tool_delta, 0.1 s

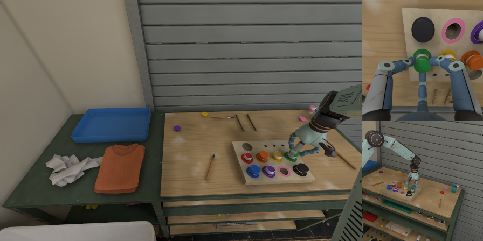R 492 534 372, 0 100 1, -90 -1 44, 31, tips 0 -24 146, 20 12 146, -20 11 145. Base. Camera 622, 0 69 73, 100 0 0

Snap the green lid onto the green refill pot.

R499501502502501500485t500514494i483489491m517491492 B500500500
